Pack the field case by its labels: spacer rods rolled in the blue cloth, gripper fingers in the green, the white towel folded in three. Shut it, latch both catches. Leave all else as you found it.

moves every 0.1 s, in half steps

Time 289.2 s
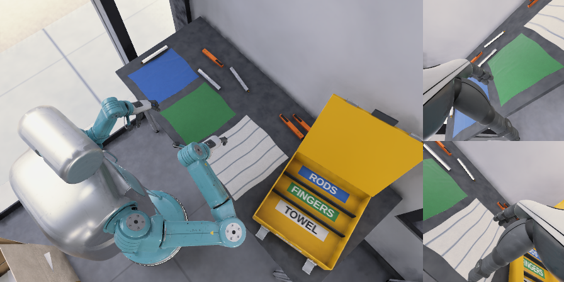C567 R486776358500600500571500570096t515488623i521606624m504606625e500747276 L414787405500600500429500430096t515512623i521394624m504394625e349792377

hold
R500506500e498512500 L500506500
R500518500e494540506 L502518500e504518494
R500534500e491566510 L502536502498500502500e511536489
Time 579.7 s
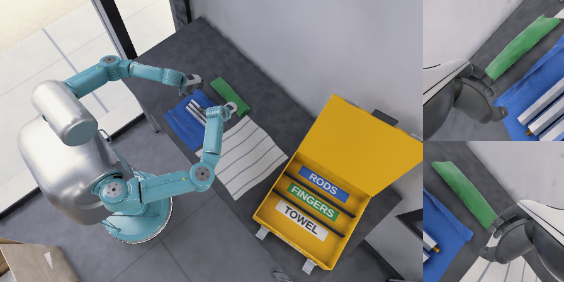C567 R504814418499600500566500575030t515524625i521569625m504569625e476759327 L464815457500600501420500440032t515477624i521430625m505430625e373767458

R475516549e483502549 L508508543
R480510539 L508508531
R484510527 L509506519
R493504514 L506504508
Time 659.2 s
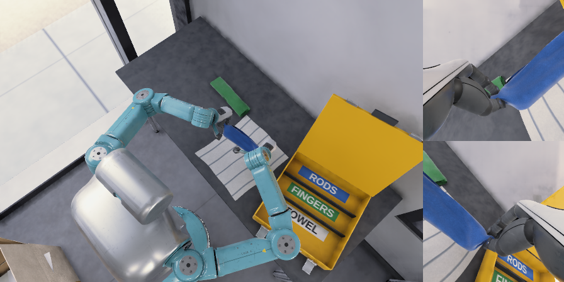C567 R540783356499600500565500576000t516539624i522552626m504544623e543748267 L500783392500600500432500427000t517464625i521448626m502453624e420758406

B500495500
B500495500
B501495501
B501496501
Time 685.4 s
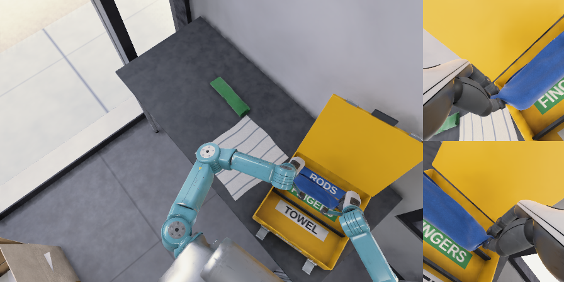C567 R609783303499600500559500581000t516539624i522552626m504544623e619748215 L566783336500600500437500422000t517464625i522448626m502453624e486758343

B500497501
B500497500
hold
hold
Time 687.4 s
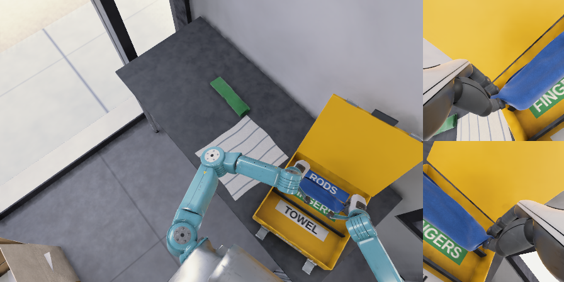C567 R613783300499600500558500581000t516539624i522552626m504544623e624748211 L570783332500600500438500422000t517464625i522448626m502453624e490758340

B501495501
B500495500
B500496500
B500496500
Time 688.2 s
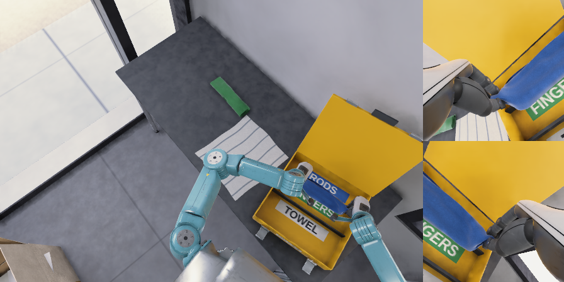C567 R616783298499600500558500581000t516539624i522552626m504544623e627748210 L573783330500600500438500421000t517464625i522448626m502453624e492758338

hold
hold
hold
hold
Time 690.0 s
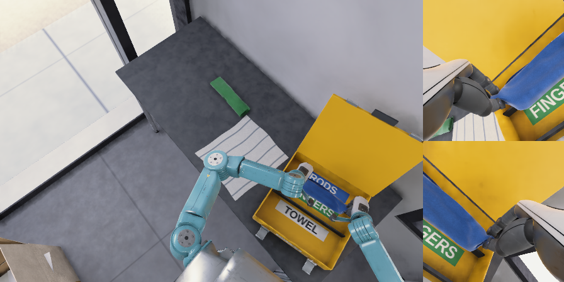C567 R617789300501600502558498581000t516539624i522552626m504544623e626751210 L574788332501600502438502421000t517464625i522448626m502453624e492760337

R502508502 L502510502502500498500
R504510502502500498500 L502508502
R504510502 L504508502
R502508502 L504510504
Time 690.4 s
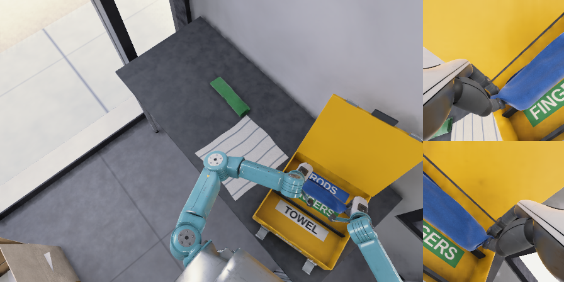C567 R618791300502600503558496581000t516539624i522552626m504544623e626752209 L575791333502600503438504421000t517464625i522448626m502453624e492762337

R502508504 L502510502
R502510504502500498500 L502508502502500498500
R504510502 L502508504
R504508502 L504508504
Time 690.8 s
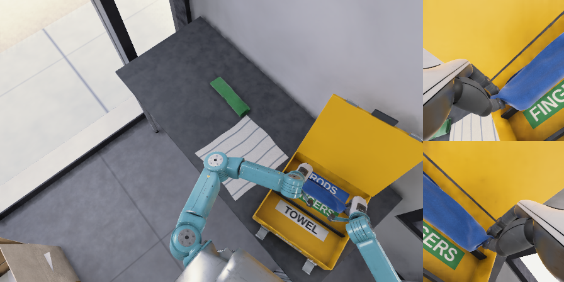C567 R619793301503600504558495581000t516539624i522552626m504544623e626753209 L576793333503600504438505422000t517464625i522448626m502453624e492763337

R504508502 L504510504500500498500
R502510502502500500500 L502510502
R502510502502500498500 L502508502502500498500
R504508502 L504508504
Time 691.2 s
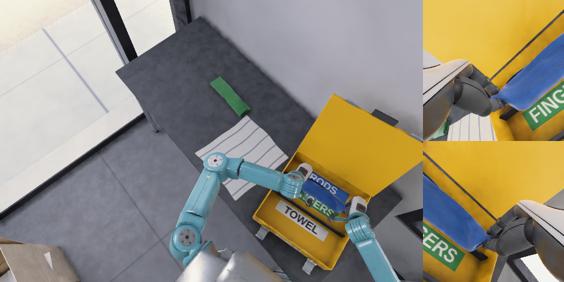C567 R619795302503600505558494581000t516539624i522552626m504544623e626755209 L577795334504600505438506422000t517464625i522448626m502453624e491764336

R504508504 L504510504
R504510504502500500500 L502510502
R502510502 L502508502502500498500
R504508502502500498500 L504508502
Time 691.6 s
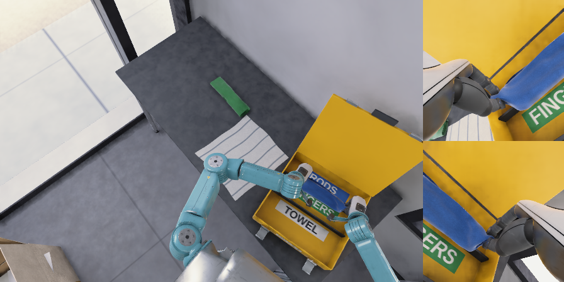C567 R620798303504600506558493581000t516539624i522552626m504544623e626756209 L577798335504600505438507422000t517464625i522448626m502453624e491765336

R504508504 L504508504
R504508504 L504508504
R504508504502500498500 L504508504502500498500
R504508504 L504508504
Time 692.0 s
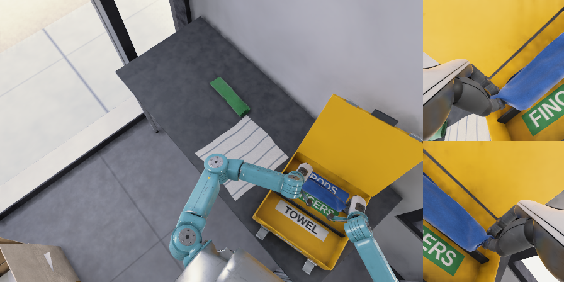C567 R621800304505600507558492581000t516539624i522552626m504544623e625757210 L578800336505600506438508422000t517464625i522448626m502453624e491766336

R504508504 L504508506
R504508506 L504508506
R504508506502500500500 L504508504502500498500
R504506504502500498500 L504506504
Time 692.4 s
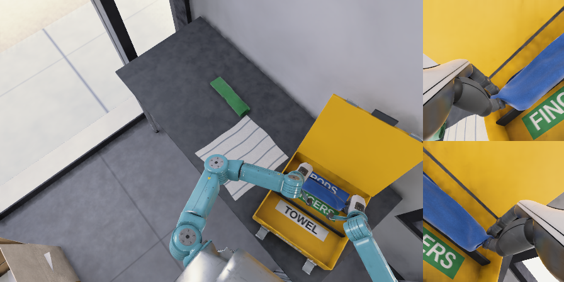C567 R622802305505600507558491581000t516539624i522552626m504544623e625758210 L579802337506600507439509422000t517464625i522448626m502453624e491767335

R504506504502500498500 L504506506
R504508506 L504508506
R504508506 L504508506502502498500
R504508504502500498500 L504508504
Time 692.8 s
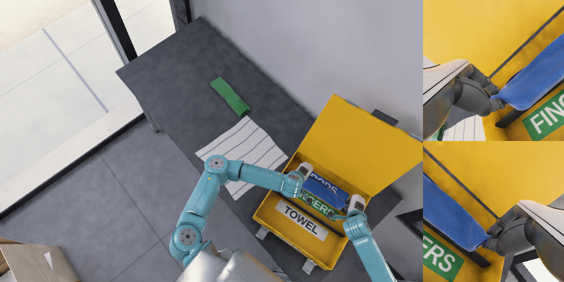C567 R623804306506599508558490581000t516539624i522552626m504544623e625759211 L580804339507599508438511422000t517464625i522448626m502453624e491768335

R504506504 L504508504
R506506506 L504506506
R506506506 L504506508502498498500
R504508506502500500500 L504506506
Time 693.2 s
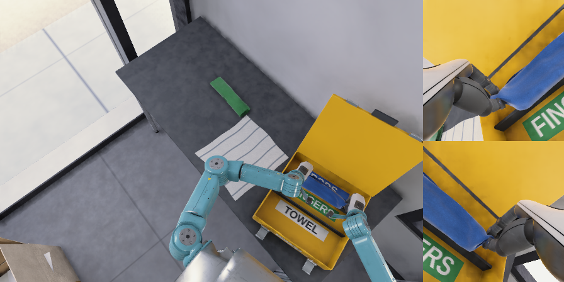C567 R624805307507599509558489581000t516539624i522552626m504544623e624760211 L581805340507599509438512422000t517464625i522448626m502453624e491769335

R506506506502500498500e500498502 L506506504
R506506506e500496504 L506506506
R504506506 L504506508502500498500
R504506506502500500500 L504506506e500496502
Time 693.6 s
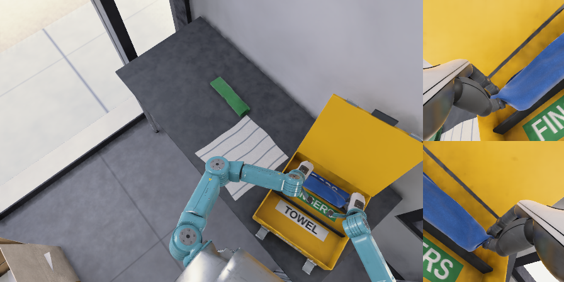C567 R625807309508599510558488581000t516539624i522552626m504544623e624761212 L582807341508599510439513422000t517464625i522448626m502453624e492770334

R506506506 L504506506
R506504506 L506504508
R506504508 L506504508
R506506508502500498500 L506504506
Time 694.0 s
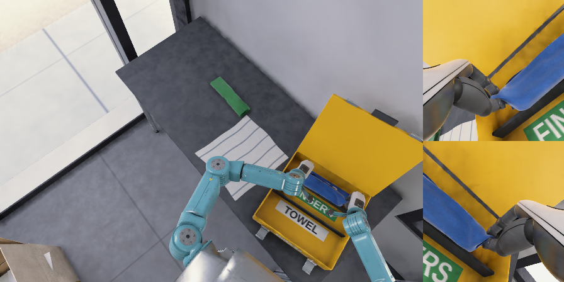C567 R626808310507599511558487581000t516539624i522552626m504544623e623761213 L583808343508599511439513422000t517464625i522448626m502453624e492769334

R506506506 L506506506
R504506506 L504506508502500498500
R504506506 L504506506
R504506506 L504506506
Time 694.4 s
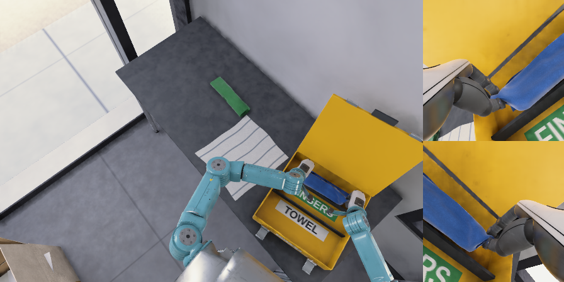C567 R628810312508599512558486580000t516539624i522552626m504544623e623762214 L585810345509599511439515422000t517464625i522448626m502453624e493770334

R506508504 L504506506
R506508504 L504508506
R504506506 L506508504
R504506506 L504508504
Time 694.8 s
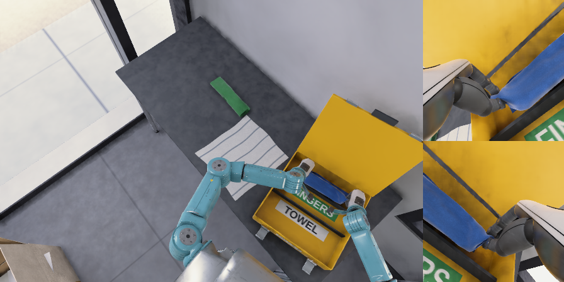C567 R628812313508599512558486580000t516539624i522552626m504544623e622763215 L586812346509599511439515422000t517464625i522448626m502453624e493771333

R504508504 L502508504
R502510502 L502508504
R502510502 L502508502
R502508502502500498500 L502510502
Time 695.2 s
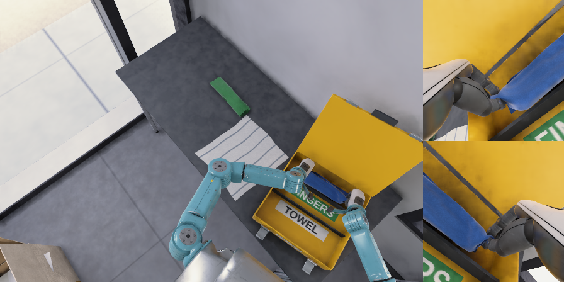C567 R629814314508599512558486580000t516539624i522552626m504544623e621764216 L586814347509599511439515422000t517464625i522448626m502453624e494771333

R502508502 L502510504
R502510502500500500500 L502508504
hold
hold
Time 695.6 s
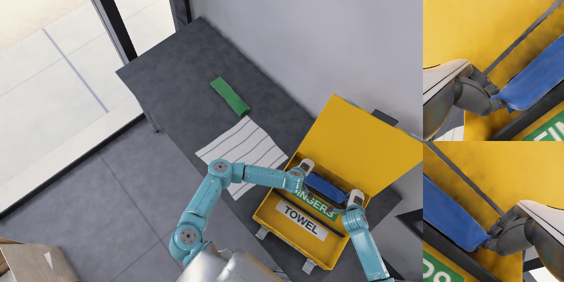C567 R630816315509599512558485580000t516539624i522552626m504544623e621765216 L587816347509599511439515422000t517464625i522448626m502453624e494772332

hold
hold
L500500500
hold
R500496498
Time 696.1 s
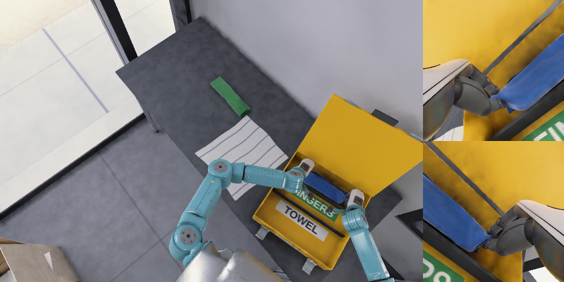C567 R630816315509599512558485580000t516539624i522552626m504544623e621765216 L587816347509599511439515422000t517464625i522448626m502453624e494772332

hold
hold
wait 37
R500502500 L500500500
R502504502 L500502500
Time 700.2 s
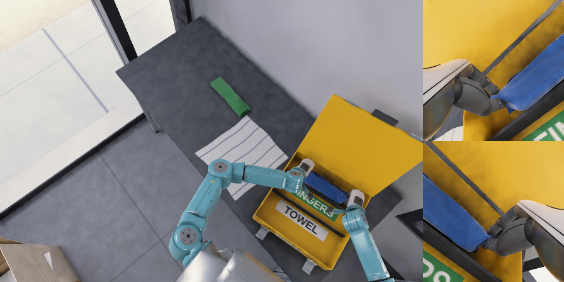C567 R630816315509599512558485580000t516539624i522552626m504544623e621765216 L587816347509599511439515422000t517464625i522448626m502453624e494772332

R502506502 L500506502
R502508502 L500508502502502498500
R502510504 L502510502
R502510504 L502510502
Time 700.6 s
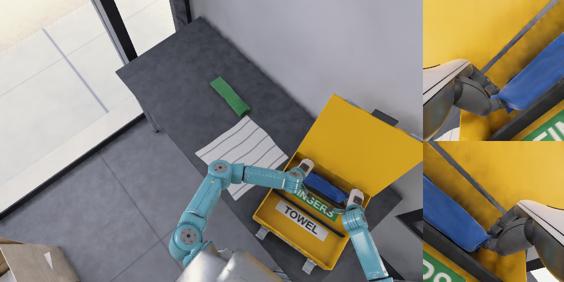C567 R630818315509599512558485580000t516539624i522552626m504544623e620766217 L587818348510599512438516423000t517464625i522448626m502453624e494773332

R502510502502500498500 L502508502
R500510502 L500508502
R500510502 L500508502
R502510502 L502510502
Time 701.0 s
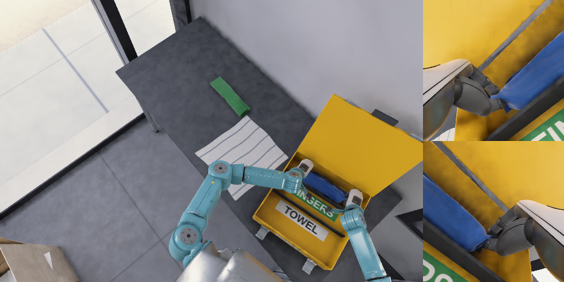C567 R631821316510599513558484580000t516539624i522552626m504544623e620768217 L587821348510599512438516423000t517464625i522448626m502453624e494774331

R502512502 L502510502502500498500
R502510502 L502510500
R500510502 L502508502
R500508502502500500500 L502506502
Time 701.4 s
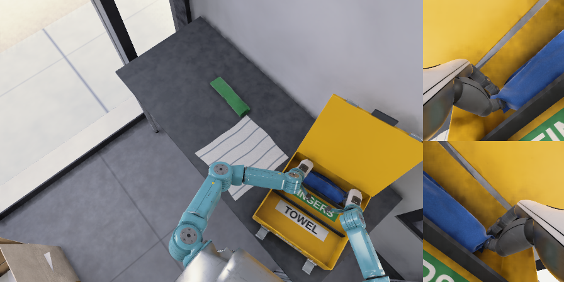C567 R631823317510599513558484580000t516539624i522552626m504544623e619769218 L588823349511599513438517423000t517464625i522448626m502453624e494775331

R500506500 L500504500
R502504500 L500502500
hold
R500500500
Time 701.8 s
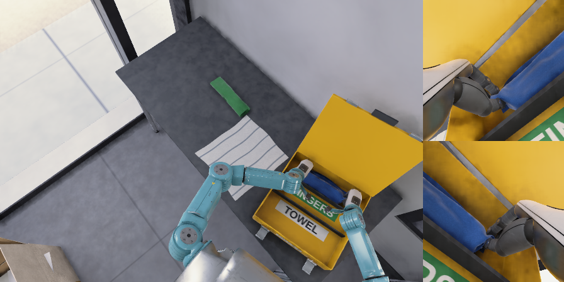C567 R631824317509599514558483580000t516539624i522552626m504544623e619769218 L588824349511599513438517423000t517464625i522448626m502453624e494776331

hold
hold
R500502498 L500502500
R500504498500498498500 L500506500
R500506498 L500506500500498500500
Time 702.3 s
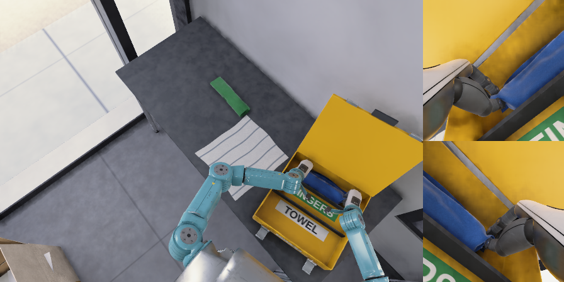C567 R631824317510598514557483580000t516539624i522552626m504544623e619770218 L588824349511599513439517423000t517464625i522448626m502453624e494776330

R500506500 L500504500
L500504500
R498500500
hold
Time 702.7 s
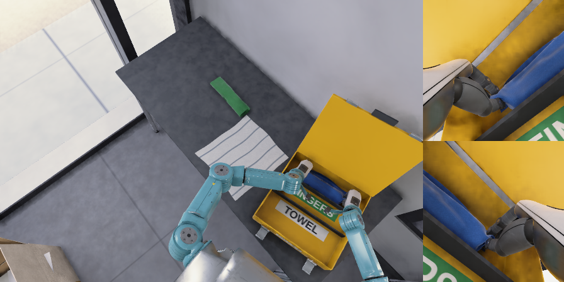C567 R631825317510598514557483580000t516539624i522552626m504544623e619770218 L588825349511599513439517422000t517464625i522448626m502453624e494776330

hold
hold
hold
R500502500
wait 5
Rt503528487i497479490m501495497 Lt502470487i497521490m502508496
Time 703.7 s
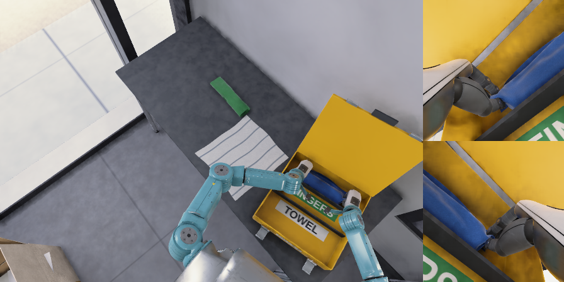C567 R631825317510598514557483580000t516539624i522552626m504544623e618770218 L588825349511599513439517422000t517464625i522448626m502453624e494776330

R500498500t501516493i498490495m500504500 L498498500t501482493i499511495m502500498
R502498500498502500500t500499499i499505499m499515502 Lt499498498i499495499m501489500
R502496500t499491500i499512499m499519502e502490504 L498496502t498507500i499488500m501485501
R502496500t499489501i500514500m499517502 Lt498509500i498487499m501485501
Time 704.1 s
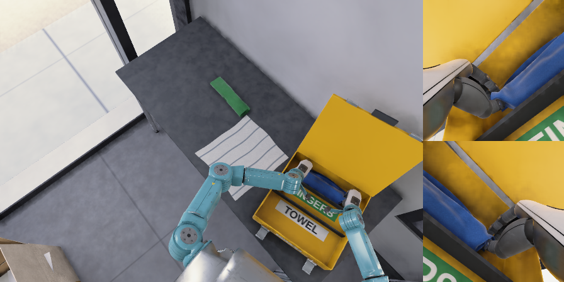C567 R631824317510599513558483580010t515535624i521559625m504560625e619769218 L588824349511599513439517422010t516466624i521441626m503441625e494776330

R502496498t499490501i500510500 Lt499509501m501490501
Rt500496500i500503500m500503500 L500498500t500503500i500497500m501496500
Rt500499500i500499500
Rm500499500 Lm500501500
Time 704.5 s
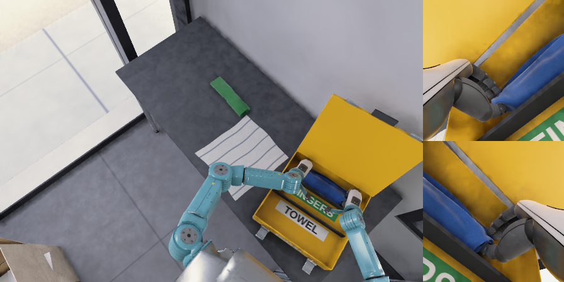C567 R631824316510599513558483580021t515529624i521565626m504565625e619769218 L587824349511599513439517422021t515471624i521435626m504435625e494776330

Ri500499500m500499500
hold
R502490500 L498490500
R502478498500500502500 L498478500e498484508
R502464496 L496464502
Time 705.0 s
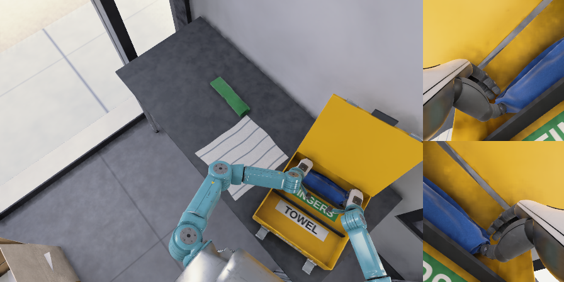C567 R632821316510599513558484580021t515529624i521565625m504564625e619768218 L587821349511599514439517423020t515471624i521435626m504436625e494775331

R502454496 L496456500
R500450494 L494450500498502502500
R500446494500500502500 L494446500
R497452490496500504500 L492452494496500504500m500499500
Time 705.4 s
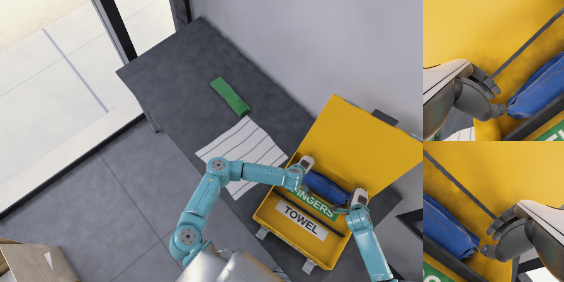C567 R632812315509599513558484580021t515529624i521565625m504564625e622763216 L586812349510599513438516423020t515471624i521435626m504436625e493770334

R493452490 L493452490496500504500
R489456485496498504500e510470493 L489456485496500504500
R487458479494500504500 L485458481496500504500
R483462475494500504500 L481462477496500504500e495476510
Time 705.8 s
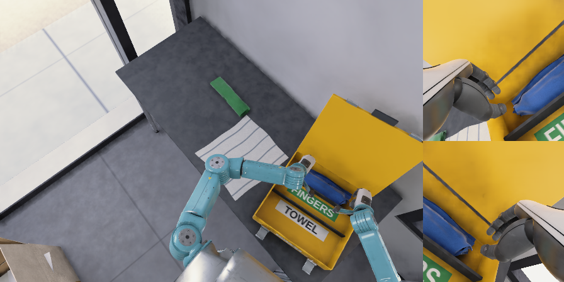C567 R629802311507599510558488581021t515529624i521565625m504564625e624757214 L583802346507599509438512422020t515471624i521435626m504436625e492766335

R480464473494500504500 L479464475494500506500
R480466473494500506500 L480466471494500506500
R480466473494500506500 L480466471494500504500
R482470473494500504500 L481470475494500504500
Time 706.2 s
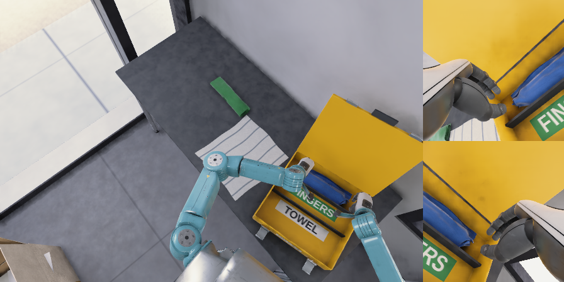C567 R624793304503600505558494581021t515529624i521565625m504564625e626753211 L578793339504600505438506422020t515471624i521435626m504436625e491762337

R483474477494500504500 L483474479496500504500
R487480483 L487480483496500504500
R493486490498500502500 L493486488
R496492496 L496492494
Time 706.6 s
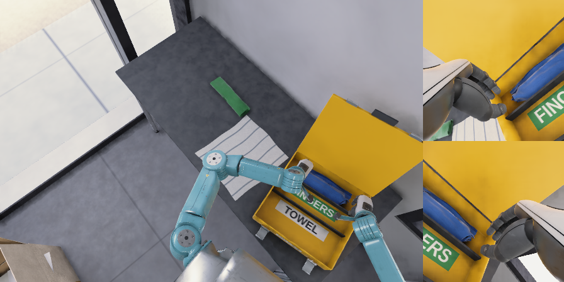C567 R622790301501600503558497581021t515529624i521565625m504564625e626751209 L576790336502600503438503422020t515471624i521435626m504436625e491760337

hold
hold
hold
hold
B500505500
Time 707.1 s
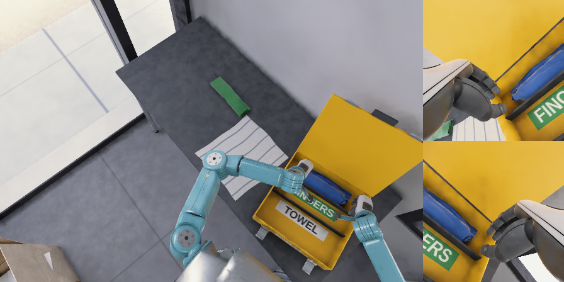C567 R622789301501600503558497581021t515529624i521565625m504564625e626751209 L575789336502600503438503422020t515471624i521435626m504436625e491760337

B500514499
R498500502 B500525498
B500534497
B501542497
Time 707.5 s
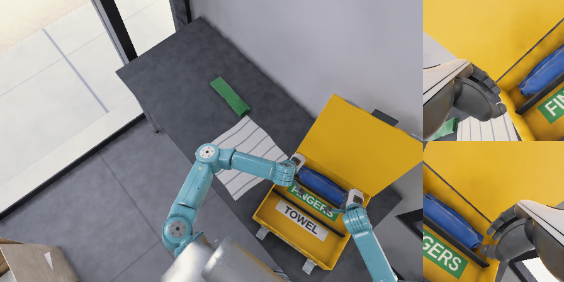C567 R613789309501600503559497581021t515529624i521565625m504564625e619751215 L567789343502600503437503422020t515471624i521435626m504436625e485760344

B501549496
B500556495
B500560495
B501563495
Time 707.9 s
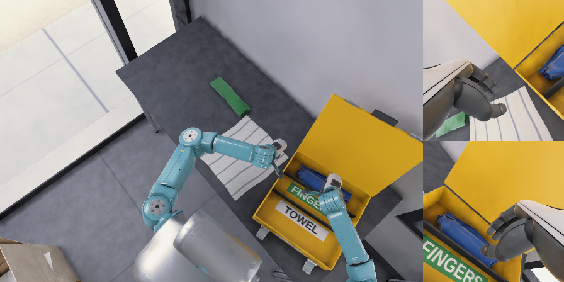C567 R596789324501600503560497580021t515529624i521565625m504564625e601751230 L550789360502600503436503423020t515471624i521435626m504436625e469760361

B501565495
B501566495
B501565495
L500500500 B500562495
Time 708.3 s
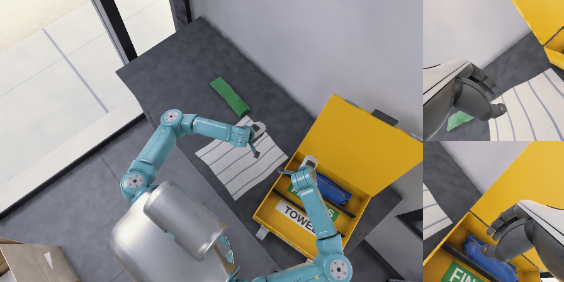C567 R576789343501600503561497579021t515529624i521565625m504564625e580751249 L531789379502600502435503424020t515471624i521435626m504436625e449760382

B500557495
B501552496
B501545497
B500537497
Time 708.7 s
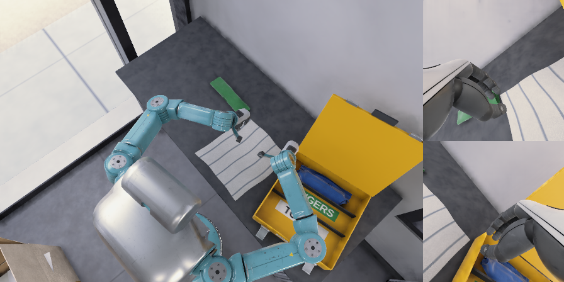C567 R563789356502600503562497578021t515529624i521565625m504564625e563751264 L518790393502600502434503425020t515471624i521435626m504436625e434760399

B500529498
B500520498
B500510499
B501506499
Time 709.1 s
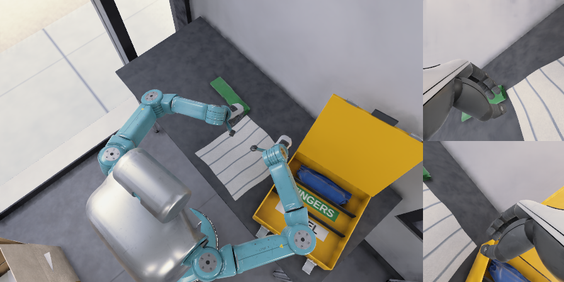C567 R557789362502600503562497578021t515529624i521565625m504564625e556751270 L512790399502600502434503425020t515471624i521435626m504436625e428760405

B505514499
B510528497
B513542496
B516551495
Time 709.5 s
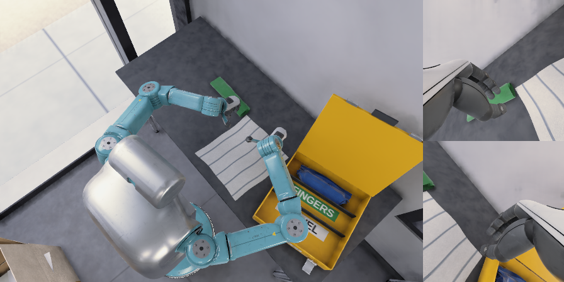C567 R551790374501600503563497577021t515529624i521565625m504564625e551751279 L507790412502600502433503426020t515471624i521435626m504436625e424760416

B517554494
R500500500 B517552494
B515547495
B512538496
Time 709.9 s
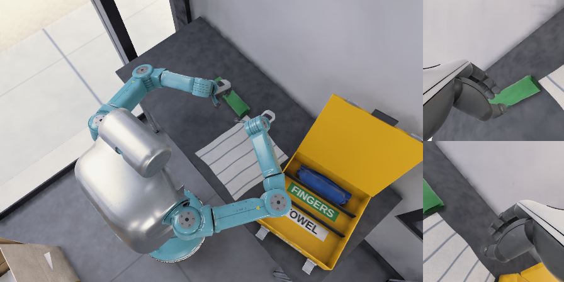C567 R542789393502600503565497576021t515529624i521565625m504564625e540751299 L499790432502600502432503427020t515471624i521435626m504436625e416760438

B508526497
B504511499
hold
hold
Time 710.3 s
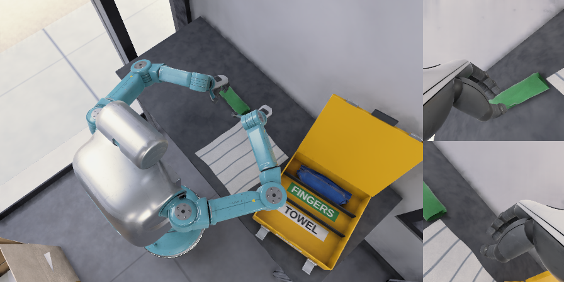C567 R540789397502600503565497576021t515529624i521565625m504564625e537751305 L497789435502600502431503427020t515471624i521435626m504436625e413760444

hold
hold
hold
hold
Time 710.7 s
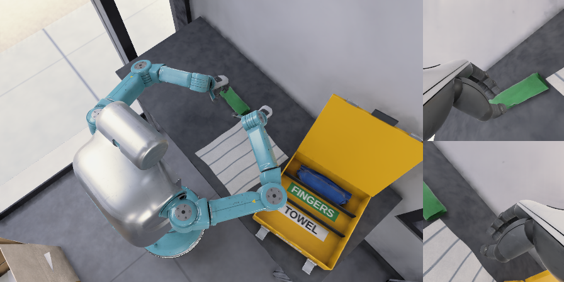C567 R540789397502600503565497576021t515529624i521565625m504564625e537751305 L497790435502600502431503427020t515471624i521435626m504436625e413760444

R493508512500502500500t500499500i500502500m500502500 L497508514500502500500t500502500i500498500m500498500
R484516527500504500500t500493500i500507500m500508500 L492516530500504500500t500507500i500493500m500492500
R475526543498506500500t500488500i500512500m500513500 L487528547498506500500t500513500i500487500m500487500
R473534553498508500500t500484500i500516500m500515500 L485534559498506502500t500516500i500484500m500484500
